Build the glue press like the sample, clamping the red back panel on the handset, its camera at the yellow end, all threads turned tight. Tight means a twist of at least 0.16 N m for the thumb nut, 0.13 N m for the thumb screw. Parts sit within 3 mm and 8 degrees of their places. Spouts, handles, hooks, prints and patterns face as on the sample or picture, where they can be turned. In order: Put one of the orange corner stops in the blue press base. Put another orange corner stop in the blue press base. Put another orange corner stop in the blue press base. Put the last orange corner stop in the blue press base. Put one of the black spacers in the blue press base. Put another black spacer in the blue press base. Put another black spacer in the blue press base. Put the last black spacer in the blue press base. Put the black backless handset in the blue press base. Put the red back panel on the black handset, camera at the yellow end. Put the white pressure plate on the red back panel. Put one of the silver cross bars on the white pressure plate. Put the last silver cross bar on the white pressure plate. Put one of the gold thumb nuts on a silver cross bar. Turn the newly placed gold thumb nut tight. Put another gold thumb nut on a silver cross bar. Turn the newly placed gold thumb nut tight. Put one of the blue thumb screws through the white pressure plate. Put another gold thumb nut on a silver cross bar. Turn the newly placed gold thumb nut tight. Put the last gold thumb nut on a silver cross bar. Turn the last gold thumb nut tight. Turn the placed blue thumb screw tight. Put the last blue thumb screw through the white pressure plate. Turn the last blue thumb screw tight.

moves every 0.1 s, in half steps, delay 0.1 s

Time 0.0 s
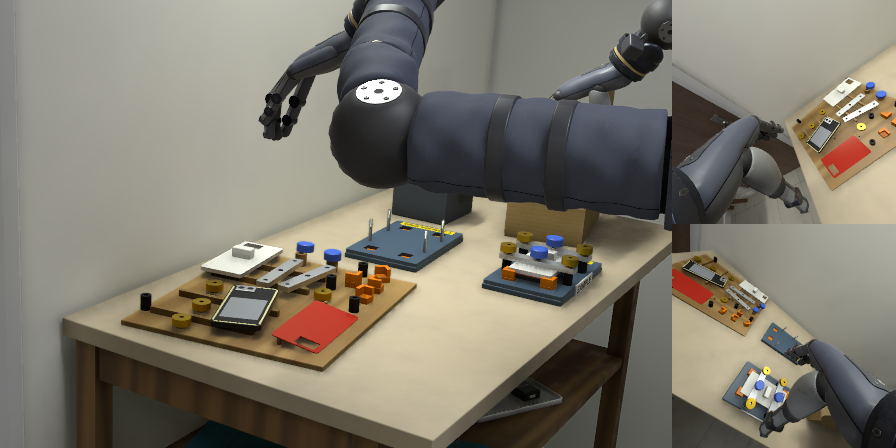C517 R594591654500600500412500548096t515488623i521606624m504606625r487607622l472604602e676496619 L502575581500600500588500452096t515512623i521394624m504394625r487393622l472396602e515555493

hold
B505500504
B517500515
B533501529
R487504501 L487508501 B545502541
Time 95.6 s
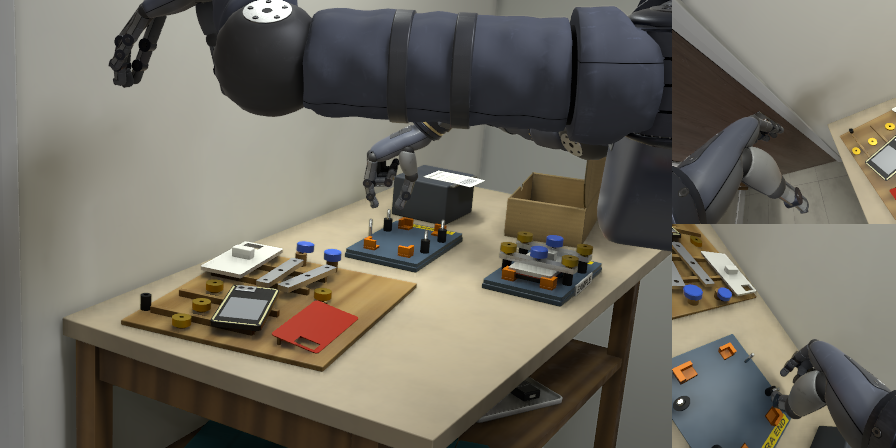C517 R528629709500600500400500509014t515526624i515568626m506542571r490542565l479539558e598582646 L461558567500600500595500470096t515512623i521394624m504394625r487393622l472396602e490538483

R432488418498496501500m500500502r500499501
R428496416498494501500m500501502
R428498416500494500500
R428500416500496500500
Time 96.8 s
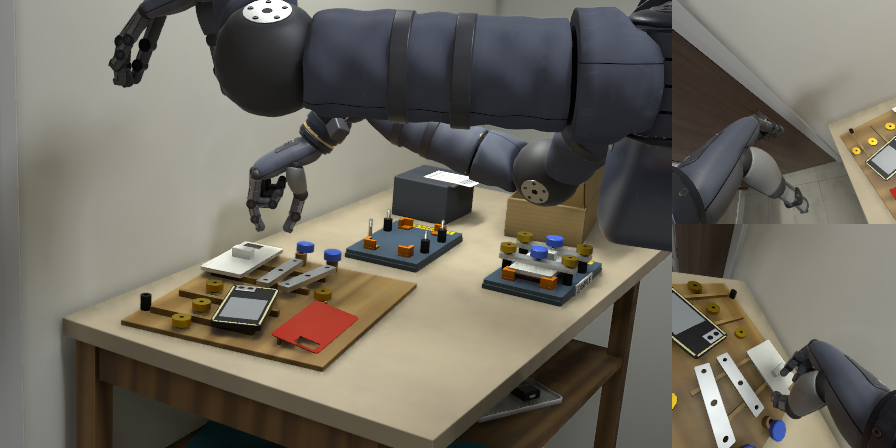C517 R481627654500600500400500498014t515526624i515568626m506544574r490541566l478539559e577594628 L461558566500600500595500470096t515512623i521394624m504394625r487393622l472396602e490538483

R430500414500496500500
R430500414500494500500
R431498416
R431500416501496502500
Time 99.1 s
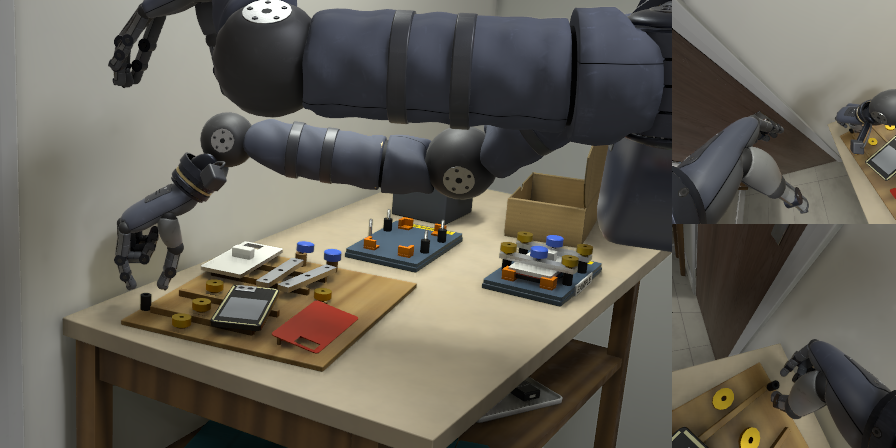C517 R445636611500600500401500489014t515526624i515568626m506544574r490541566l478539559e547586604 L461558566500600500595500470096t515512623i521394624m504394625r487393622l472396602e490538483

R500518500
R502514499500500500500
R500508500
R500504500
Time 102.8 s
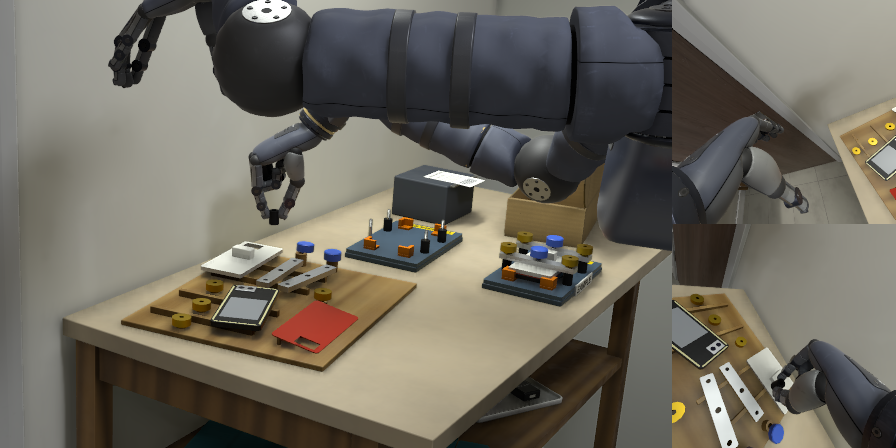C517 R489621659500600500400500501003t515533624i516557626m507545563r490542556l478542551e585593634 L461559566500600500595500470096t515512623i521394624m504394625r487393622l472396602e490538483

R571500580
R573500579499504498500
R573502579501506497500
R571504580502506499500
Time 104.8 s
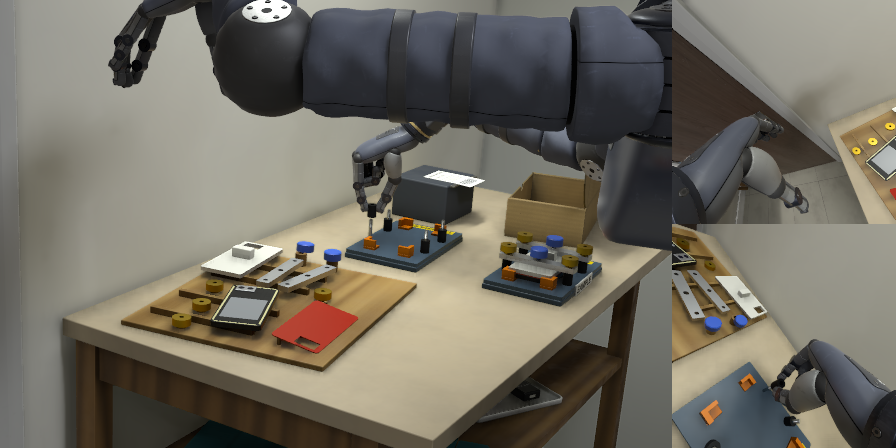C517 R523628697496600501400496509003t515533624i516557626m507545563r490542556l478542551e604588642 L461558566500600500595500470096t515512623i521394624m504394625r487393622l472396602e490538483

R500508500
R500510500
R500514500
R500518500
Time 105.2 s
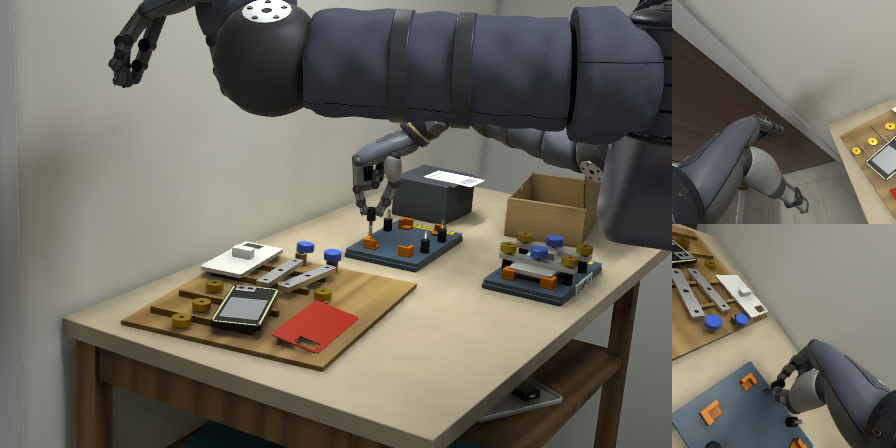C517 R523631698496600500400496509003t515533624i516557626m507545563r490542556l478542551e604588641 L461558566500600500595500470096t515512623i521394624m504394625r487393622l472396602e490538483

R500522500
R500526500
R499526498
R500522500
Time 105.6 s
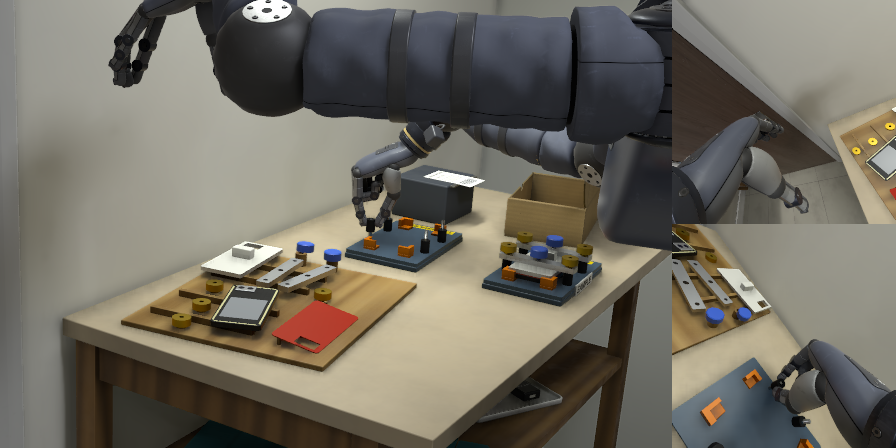C517 R523636698496600500400496509003t515533624i516557626m507545563r490542556l478542551e603590640 L461558566500600500595500470096t515512623i521394624m504394625r487393622l472396602e490538483

R500516500
R502510499
R502506499
hold
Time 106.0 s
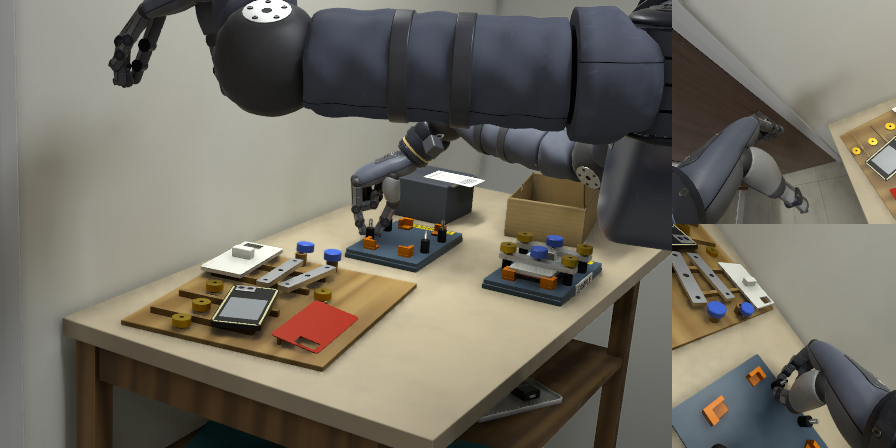C517 R523639698496600500401496509003t515533624i516557626m507545563r490542556l478542551e602590640 L461558566500600500595500470096t515512623i521394624m504394625r487393622l472396602e490538483

hold
Rt502509498i501490497r500501500
Rt501503499i500497499
Rt500499500i500501500r500499500
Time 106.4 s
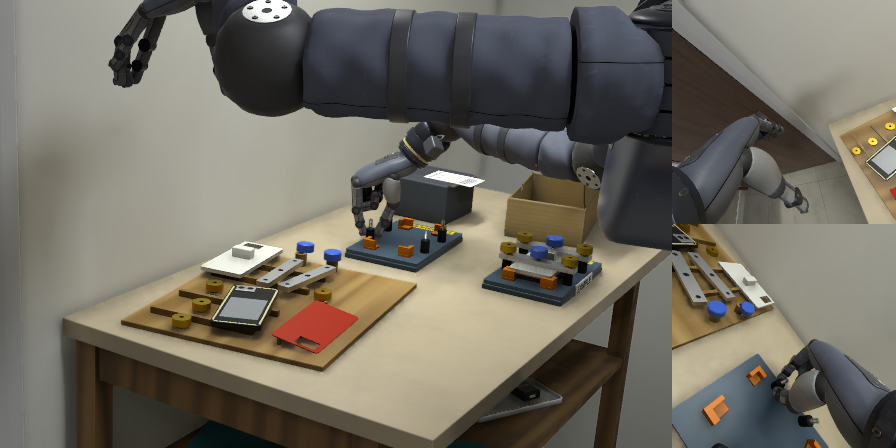C517 R523639698496600500401496509003t515533624i516557626m507545563r490543556l478542551e602590640 L461558566500600500595500470096t515512623i521394624m504394625r487393622l472396602e490538483

Rt500498500i500502500r500499500
Rt500497500i500503500
Rt500496500i500504500
Rt500494500i499509500m500498503r500499504l500500503
Rt500497500i499507499m500499503l500499503
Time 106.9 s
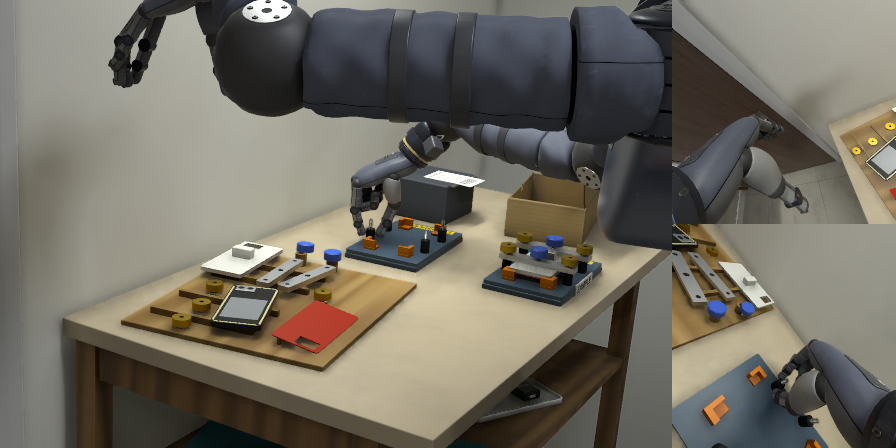C517 R523639698496600500400496509010t515528624i516561626m507545563r490541556l478541551e602590640 L461558566500600500595500470096t515512623i521394624m504394625r487393622l472396602e490538483

Rm500499507r500499507l501498506
hold
R500494500m500500503r500500504l500500503
R500470500m500500502r500500502l500500502
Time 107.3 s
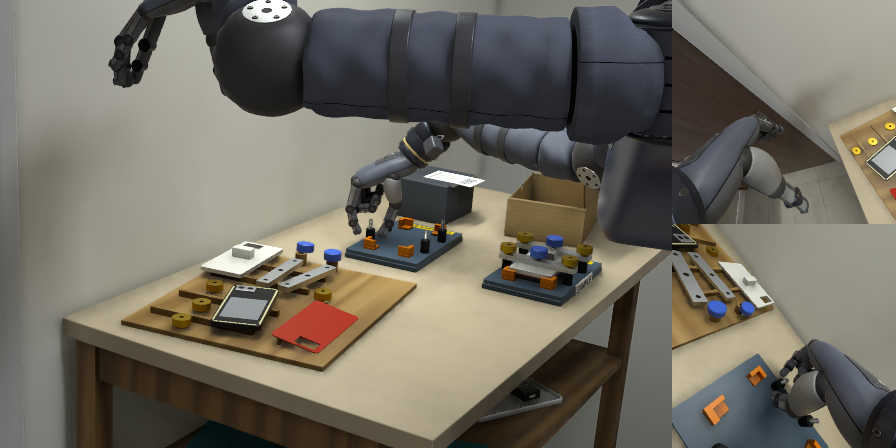C517 R523639698496600500401496509014t515526624i515568625m507543570r490540564l479539557e602590640 L461558566500600500595500470096t515512623i521394624m504394625r487393622l472396602e490538483

R497446495m500500502r500500502
R484446468
R471460438500502500500m500500502l500500501e509518485
R462480417m500500502
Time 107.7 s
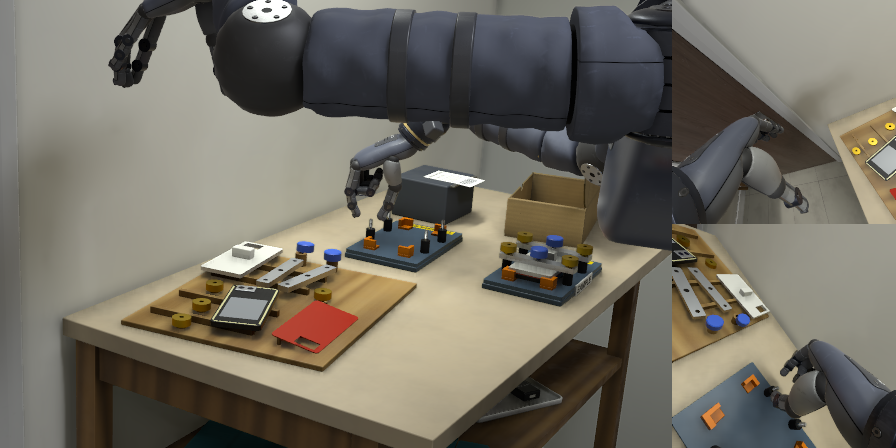C517 R521629693496600501401496509014t515526624i515568625m507543572r490540566l479539559e605591639 L461558567500600500595500470096t515512623i521394624m504394625r487393622l472396602e490538483

R458490410
R454498408499500498500
R454500408
R456500407
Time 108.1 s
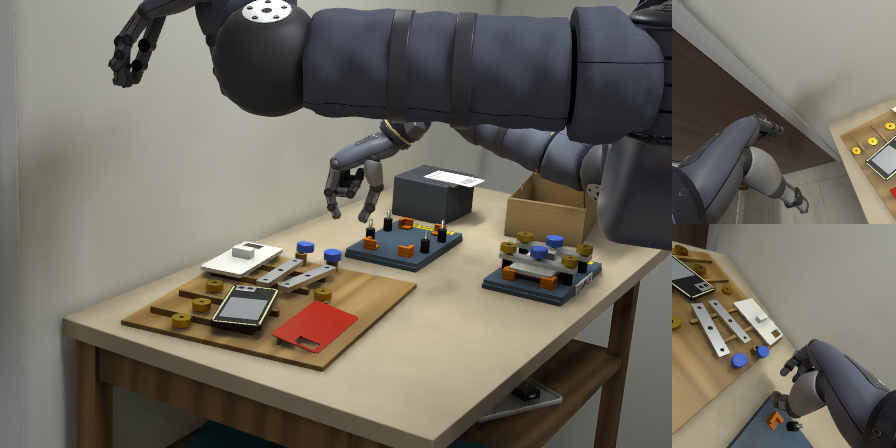C517 R512627674497600501401496510014t515526624i515568625m507543573r490540566l478540559e604596634 L461558566500600500595500470096t515512623i521394624m504394625r487393622l472396602e490538483

R456500407
R456500407500502500500
R457498409
R457498409e466524463
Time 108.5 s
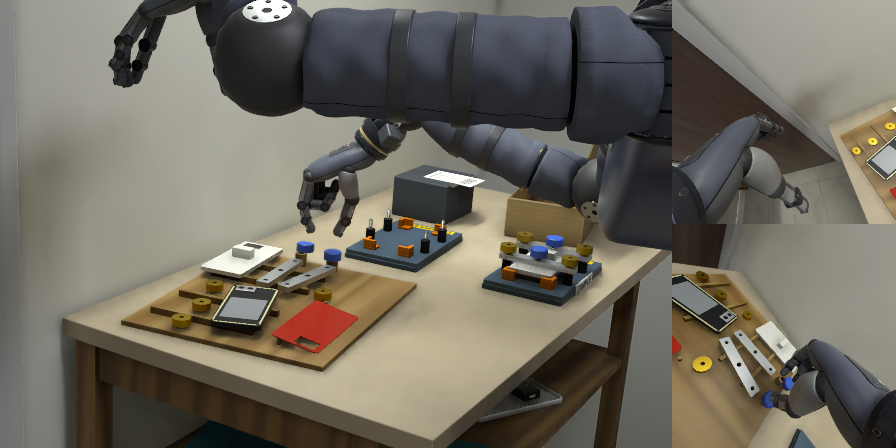C517 R502627653497600501401497511014t515526624i515568625m507543573r490540566l478540559e599601627 L461558566500600500595500470096t515512623i521394624m504394625r487393622l472396602e490538483

R454500408499500498500
R454500408
R457500409
R457502409
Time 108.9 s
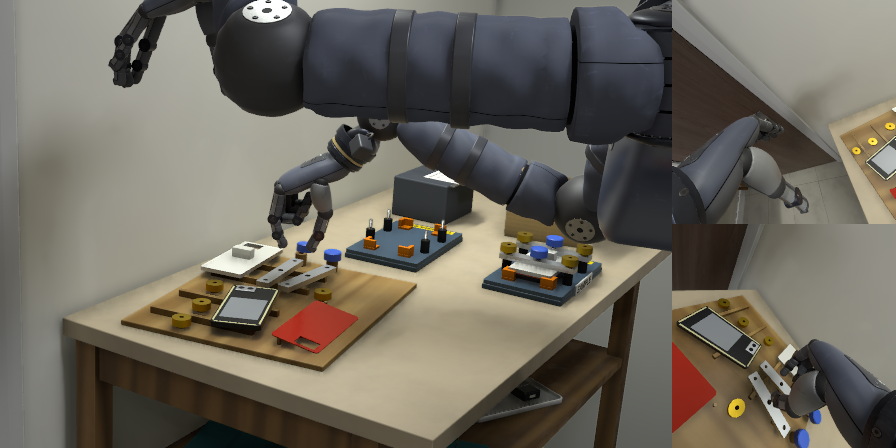C517 R492627633497600501401497511014t515526624i515568625m507543573r490540566l478540559e591606619 L461558566500600500595500470096t515512623i521394624m504394625r487393622l472396602e490538483

R457502409
R459504412500502500500
R462510420
R468518437
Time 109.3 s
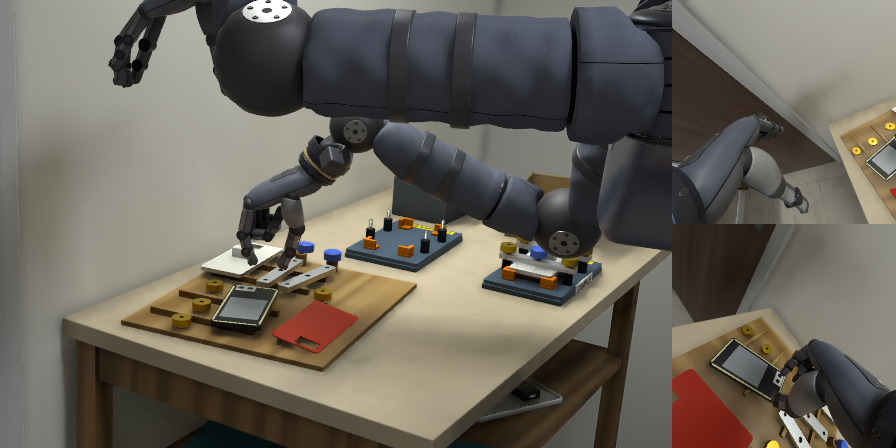C517 R483628614498600501401498512014t515526624i515568625m507543573r490540566l478540559e582608609 L461558566500600500595500470096t515512623i521394624m504394625r487393622l472396602e490538483

R479522457
R490514478
R498504494
hold
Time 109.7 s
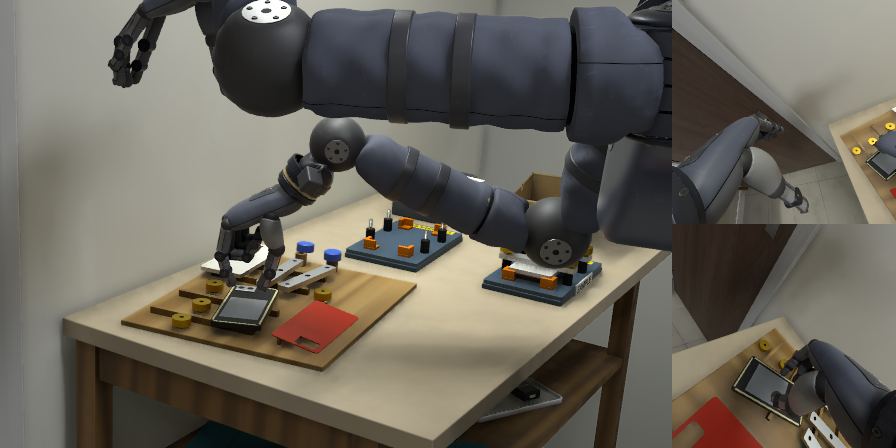C517 R479631606498600501401498512014t515526624i515568625m507543573r490540566l478540559e580609605 L461558566500600500595500470096t515512623i521394624m504394625r487393622l472396602e490538483

hold
hold
Rt500496501i500505502m499500505
Rt500485502i500518502m499504521
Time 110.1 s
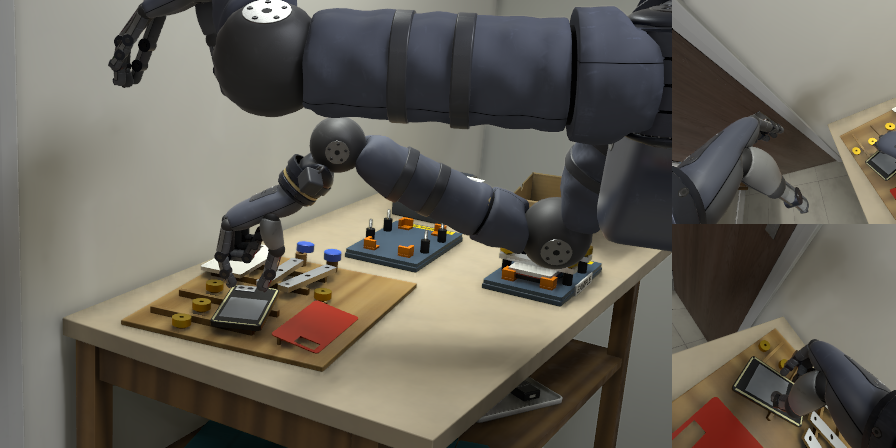C517 R479631606498600501401497512016t515525625i515569626m506543575r490540566l478540559e580609605 L461559566500600500595500470096t515512623i521394624m504394625r487393622l472396602e490538483

Rt500472501i503528501m498524543
Rt500468498i507530498m499554545
Rt500476497i508520497m499553528
Rm502539507
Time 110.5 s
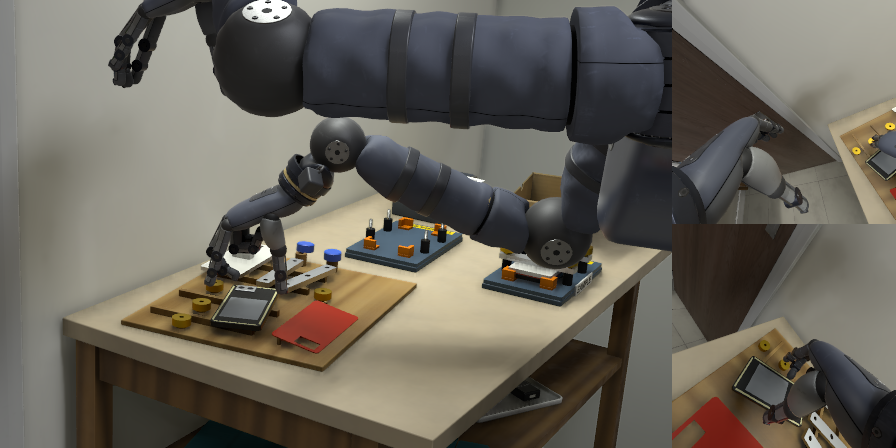C517 R479631606498600501401497512089t515492624i521602625m504589626r490540566l478540559e580609606 L461558566500600500595500470096t515512623i521394624m504394625r487393622l472396602e490538483

Rm502517499
hold
hold
hold
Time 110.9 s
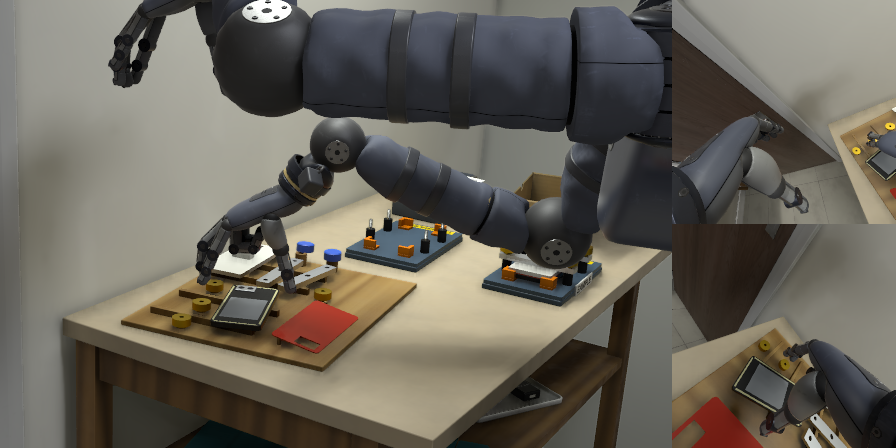C517 R479631606498600501401497512096t515488623i524606624m506606625r490540566l478540559e580609606 L461558566500600500595500470096t515512623i521394624m504394625r487393622l472396602e490538483

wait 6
Rt500511502i500489501m500491500
R500500500i500487501m500487500
Ri500494500m500488500
Rt500505500i500497500m500495500
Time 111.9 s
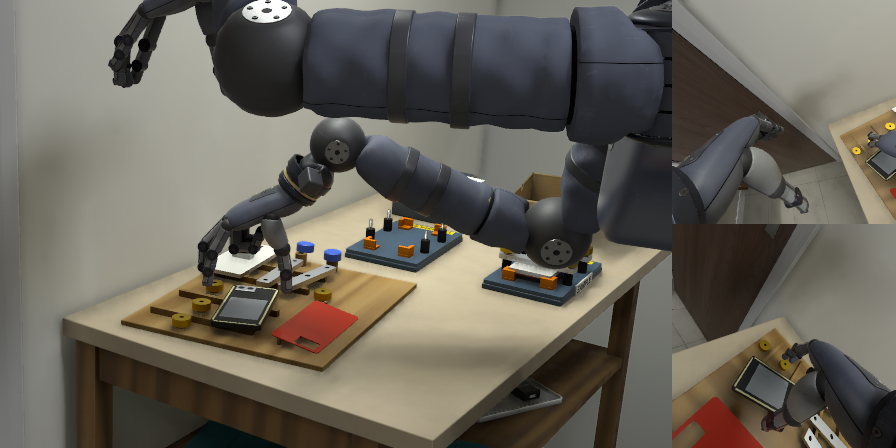C517 R479631606498600501401497512083t515497625i523594625m506596625r490540566l478540559e580609606 L461558566500600500595500470096t515512623i521394624m504394625r487393622l472396602e490538483

Rt500501500
Rt500506500i500495500m500498500r500500499l501500499
Rt500501500i500499500m500499500r500501500l501500500
Rt500506500i500498500m500496500r500500499l500500499
Rt500499500i500501500m500501500r500500501l500500501
Rm500501500
R498504501
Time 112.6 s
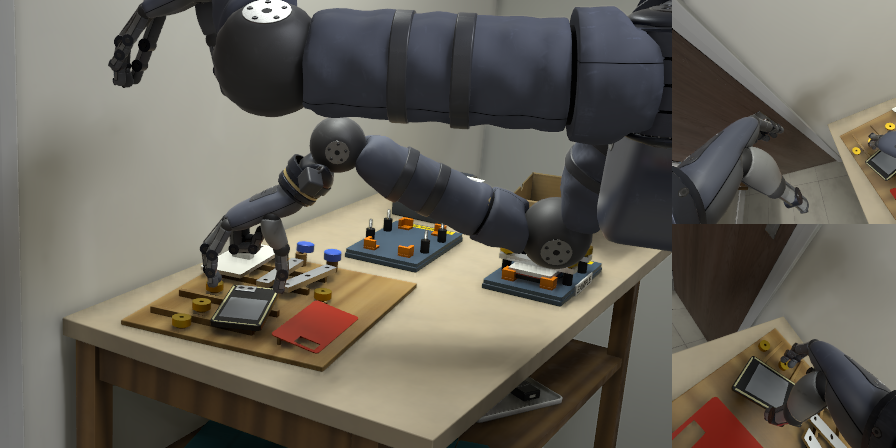C517 R479631606498600501401497512073t515503625i523591625m506591625r490540566l479539559e580609606 L461558566500600500595500470096t515512623i521394624m504394625r487393622l472396602e490538483

R498514501
R500522500
R500528500
R500528500
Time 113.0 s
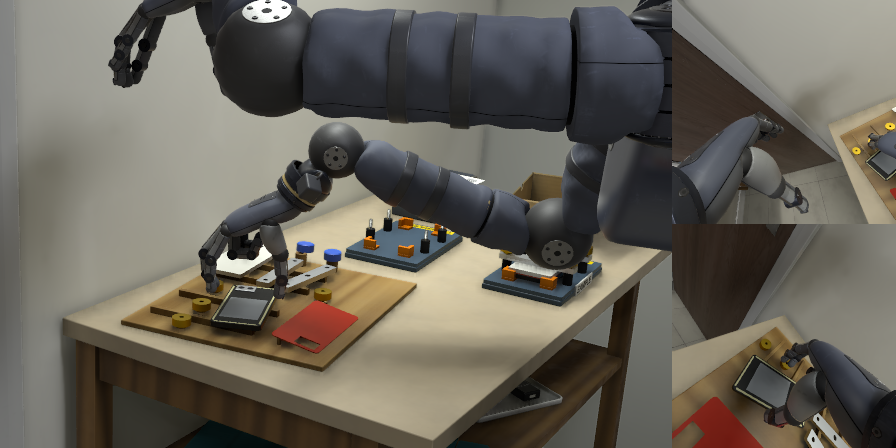C517 R479635606498600501401498512075t515502625i523592625m506592625r490540566l479539560e581609605 L461558566500600500595500470096t515512623i521394624m504394625r487393622l472396602e490538483

R502526499
R502520499
R500514500
R500508500
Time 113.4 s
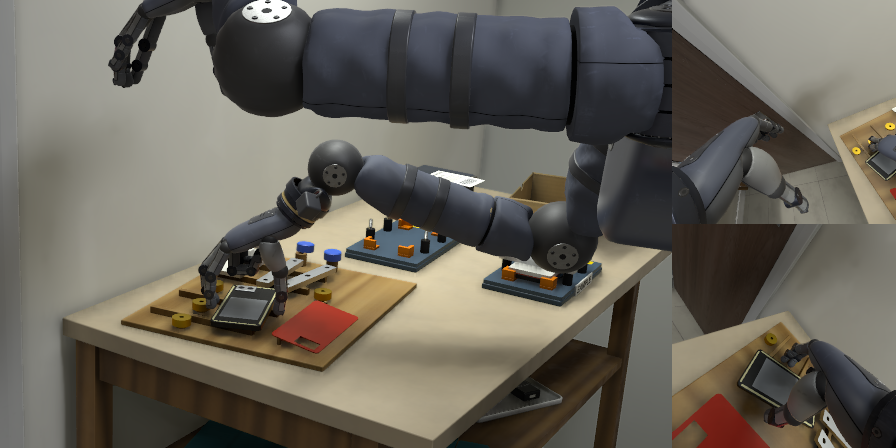C517 R479640606498600501401498512075t515502625i523592625m506592625r490540566l479539560e582610604 L461558566500600500595500470096t515512623i521394624m504394625r487393622l472396602e490538483

R500504500
hold
hold
hold
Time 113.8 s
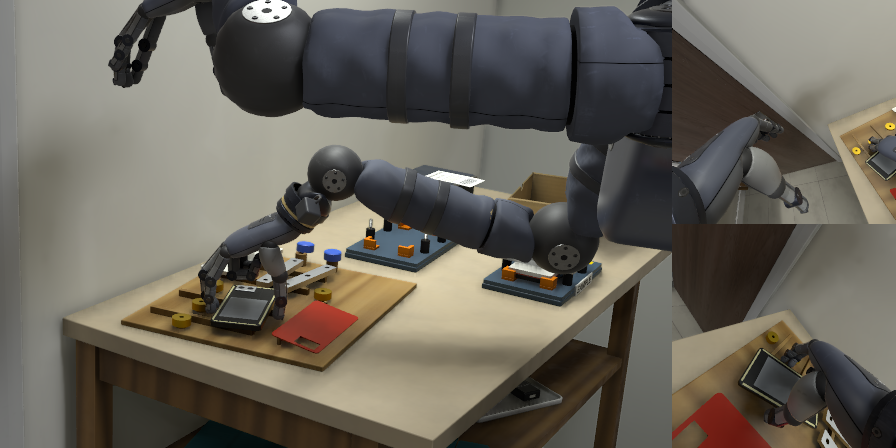C517 R479641606498600501401497512075t515502625i523592625m506592625r490540566l479539560e582610604 L461558566500600500595500470096t515512623i521394624m504394625r487393622l472396602e490538483

Rt500504500i500495500m500495500
hold
Ri500495500m500495500
Rt500503500i500495500m500495500
Rt500503500i500495500m500495500
Rt500504500i500498500m500498500r500500499
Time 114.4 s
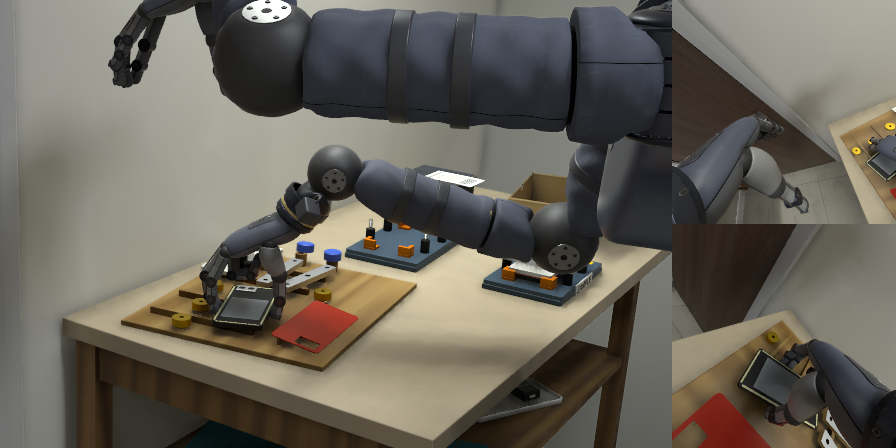C517 R479641606498600501401497512065t515505625i524585625m506585625r490540566l479539560e582610604 L461559566500600500595500470096t515512623i521394624m504394625r487393622l472396602e490538483

Rt501516499i500494500m500494499r500500497l500500498
Rt502527497i499489499m500489498
Rt502530496i499486499m500487497r500500497l501500497
Rt502531495i499483498m500484497r500500497
Rr500500497l501501498
Rm499484497r500500497l500500498
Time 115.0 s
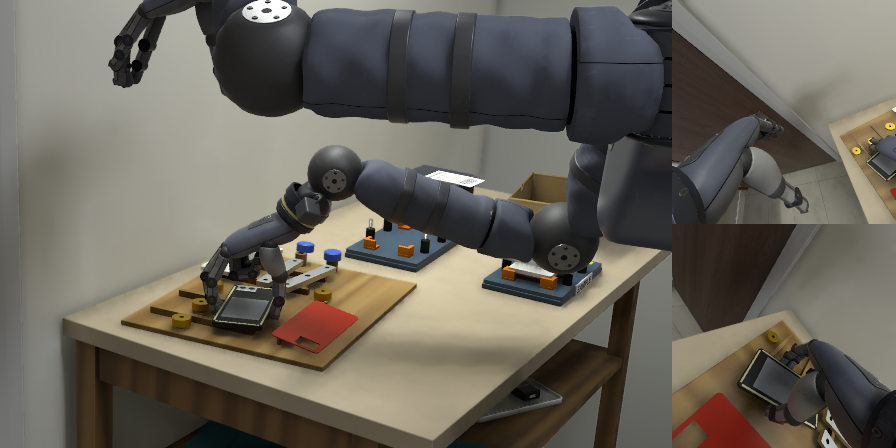C517 R479641606498600501401498512062t515508624i524585625m507585625r490540561l479540556e582610604 L461559566500600500595500470096t515512623i521394624m504394625r487393622l472396602e490538483

Rr500500497l500500498
R502482503500502500500
R507452510r500501497l500501498
R518434531500506500500
R538436559500508500500
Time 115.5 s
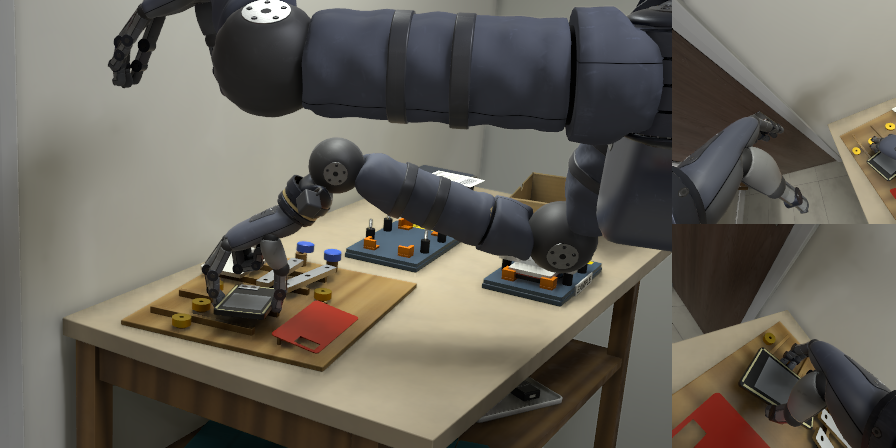C517 R480635608498600501401498514062t515507624i524585625m506585625r490541558l479540553e582609607 L460559566500600500595500470096t515512623i521394624m504394625r487393622l472396602e490538483

R553454578500510500500t501531495r500501499l500501498
R558472589500510500500
R560488592500510500500
R561494594500510500500r499501499e552494533
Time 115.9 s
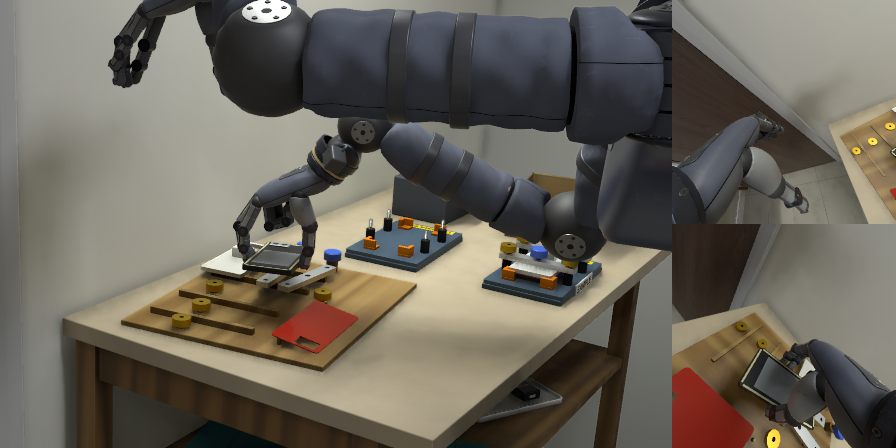C517 R491627625498600500402497521062t515507624i524584625m506585625r490542557l478542551e592607616 L461558567500600500595500470096t515512623i521394624m504394625r487393622l472396602e490538483

R560496592500510500500
R560498592502510499500
R560498592502510499500
R561498594500510500500
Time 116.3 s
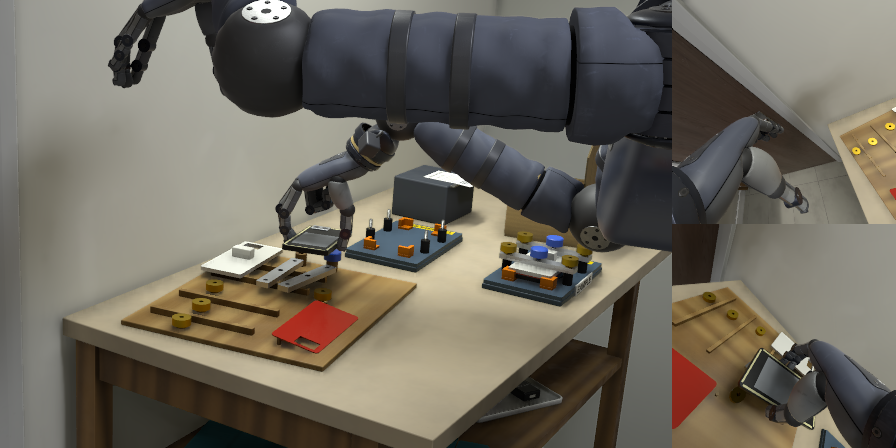C517 R504626646498600501404497528062t515507624i524584625m506585625r490542556l478542551e603605622 L460559566500600500595500470096t515512623i521394624m504394625r487393622l472396602e490538483

R561498594500510500500
R560498592502510499500
R560498592502510499500
R560496592502510499500
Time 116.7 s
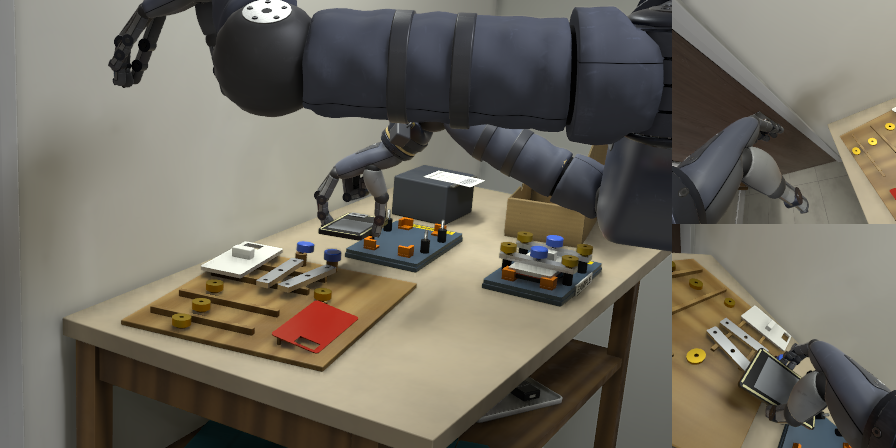C517 R518626666498600501406498535062t515507624i524584625m506585625r490542556l478542551e612601628 L461559567500600500595500470096t515512623i521394624m504394625r487393622l472396602e490538483

R560498592502510499500e524482518
R560500592500510500500
R560508588500510500500
R555516581502510499500
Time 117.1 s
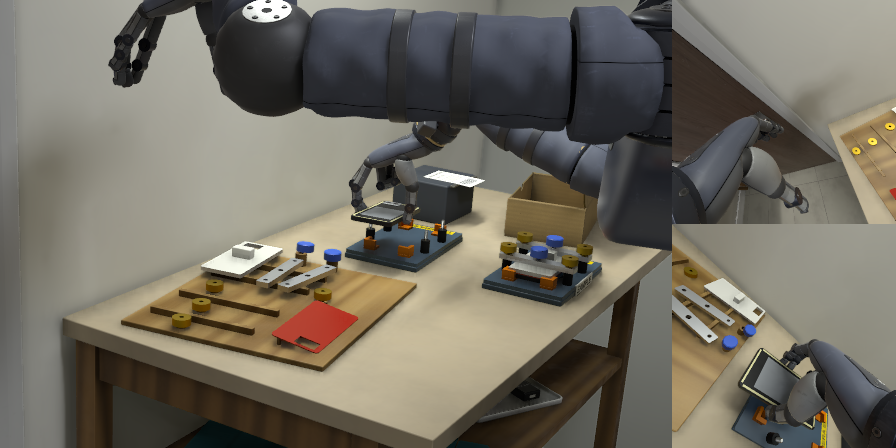C517 R531627687498600501409498542062t515507624i524584625m506585625r490542556l478542551e617597632 L461558567500600500595500470096t515512623i521394624m504394625r487393622l472396602e490538483

R538526559
R518534527
R502532503502502499500
R498524497
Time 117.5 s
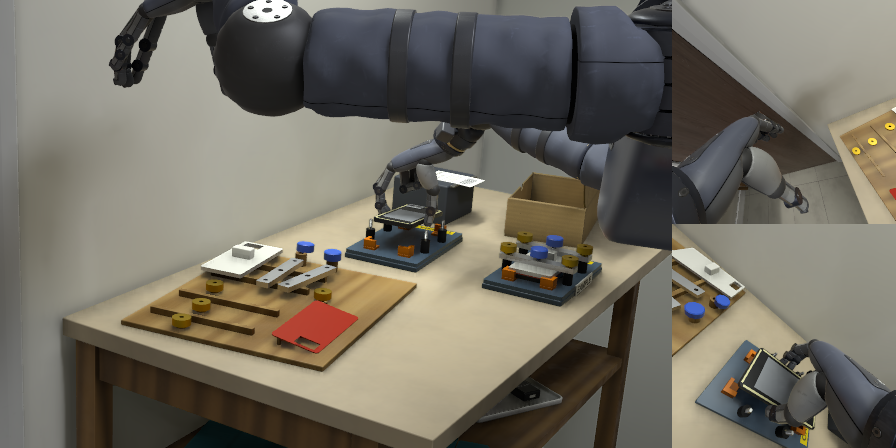C517 R538634697498600501411498545062t515507624i524584625m506585625r490542556l478542551e618596633 L461559567500600500595500470096t515512623i521394624m504394625r487393622l472396602e490538483

R499512498
hold
hold
hold
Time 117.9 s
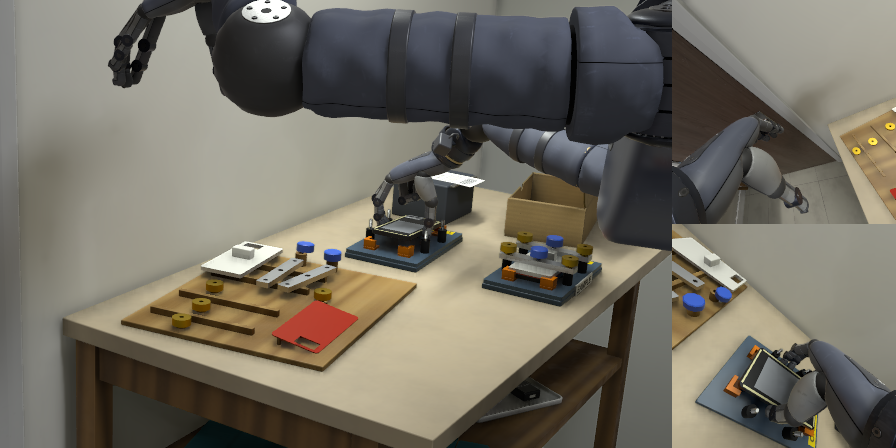C517 R537636697498600502411498546062t515507624i524584625m506585625r490542556l478542551e617597632 L461559567500600500595500470096t515512623i521394624m504394625r487393622l472396602e490538483

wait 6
R501496497
hold
R502496499498500501500
hold
R500496500
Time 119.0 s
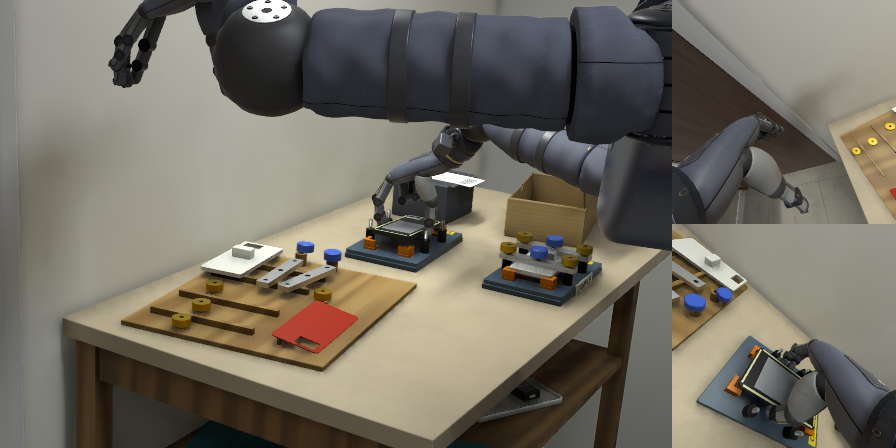C517 R538636697498600501411498546062t515507624i524584625m506585625r490542556l478542551e618597632 L461559567500600500595500470096t515512623i521394624m504394625r487393622l472396602e490538483

hold
R499498498503498498500
R496498498507498496500
R496500498508498497500
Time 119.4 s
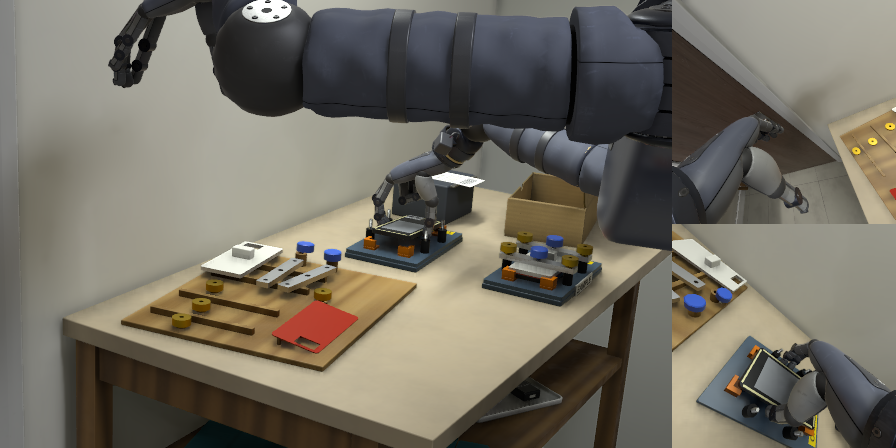C517 R537636697499600502411498545062t515507624i524584625m506585625r490542556l478542551e617597632 L461559567500600500595500470096t515512623i521394624m504394625r487393622l472396602e490538483

R497500499
R499502498
R500504500
R502506499
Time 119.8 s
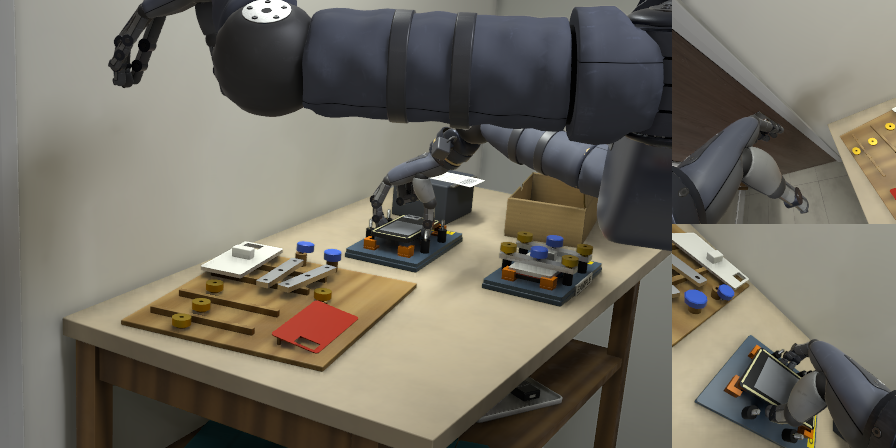C517 R537637697500600505411498545062t515507624i524584625m506585625r490542556l478542551e617597632 L461559567500600500595500470096t515512623i521394624m504394625r487393622l472396602e490538483

R501506497
R499506498
R500506500
R500506500
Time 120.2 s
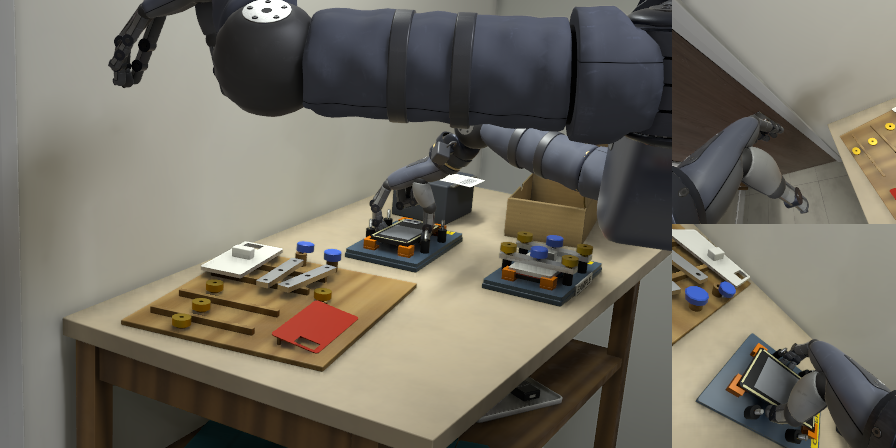C517 R537639697500600505411498545062t515507624i524584625m506585625r490542556l478542551e617597632 L461559567500600500595500470096t515512623i521394624m504394625r487393622l472396602e490538483

R501506497
R501502497
R500500500
R500500500
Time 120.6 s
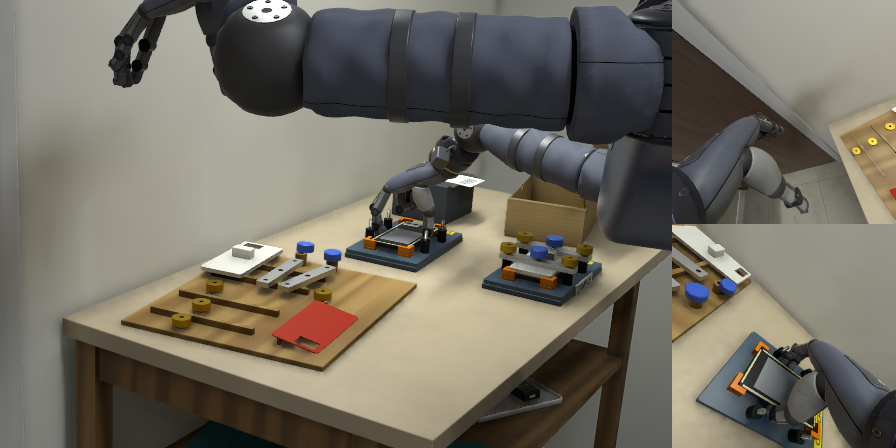C517 R537640697500600505411498545062t515507624i524584625m506585625r490542556l478542551e617598631 L461558567500600500595500470096t515512623i521394624m504394625r487393622l472396602e490538483

hold
hold
R500496500
R500490500
R500482500
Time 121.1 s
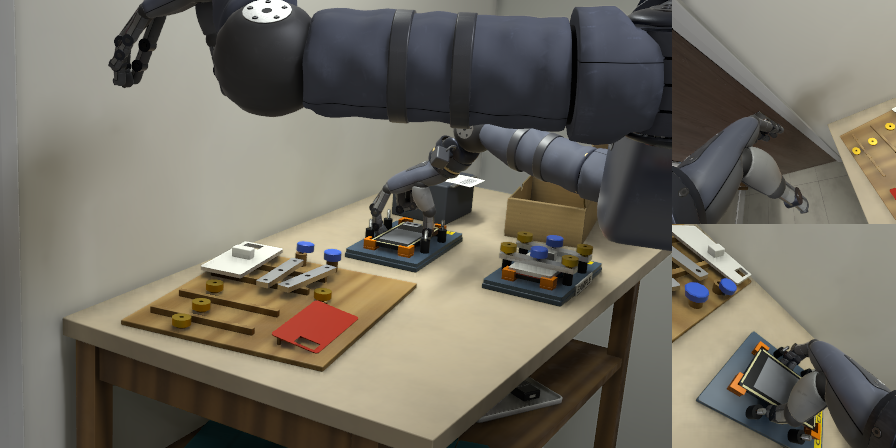C517 R537640697500600505411498545062t515507624i524584625m506585625r490542556l478542551e617597632 L461559567500600500595500470096t515512623i521394624m504394625r487393622l472396602e490538483

R499478498
R501480497
R502486499
R500490500
